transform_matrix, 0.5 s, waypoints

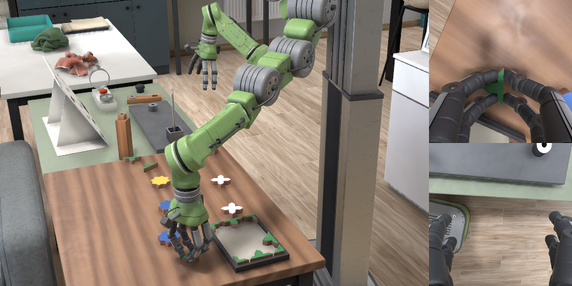R 334 -380 129, 19 -8 -98, 27 -95 14, 126, tips 18 -74 147, 18 74 147, -18 74 147, -18 -74 147. L 493 618 30, 0 0 -100, 70 -72 0, 4, tips 18 10 146, 18 -10 146, -18 -10 146, -18 11 146. Base. Camera 589 1823 852, -12 -90 -41, -99 15 -3
right matrix: 0.943 0.272 0.193 0.334 0.292 -0.953 -0.084 -0.380 0.161 0.136 -0.978 0.129; gripper: 0.126; thumb: 0.018 -0.074 0.147; index: 0.018 0.074 0.147; middle: -0.018 0.074 0.147; ring: -0.018 -0.074 0.147
left matrix: 0.717 0.697 -0.001 0.493 0.697 -0.717 0.000 0.618 -0.001 -0.001 -1.000 0.030; gripper: 0.004; thumb: 0.018 0.010 0.146; index: 0.018 -0.010 0.146; middle: -0.018 -0.010 0.146; ring: -0.018 0.011 0.146
base: 0.000 0.000 0.000

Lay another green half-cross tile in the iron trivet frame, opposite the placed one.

right matrix: 0.943 0.271 0.194 0.334 0.291 -0.953 -0.084 -0.380 0.162 0.135 -0.977 0.129
left matrix: 0.424 0.905 0.000 0.459 0.905 -0.424 0.002 0.618 0.002 -0.001 -1.000 0.064; gripper: 0.000; thumb: 0.018 0.004 0.144; index: 0.018 -0.001 0.143; middle: -0.018 -0.001 0.143; ring: -0.018 0.002 0.143
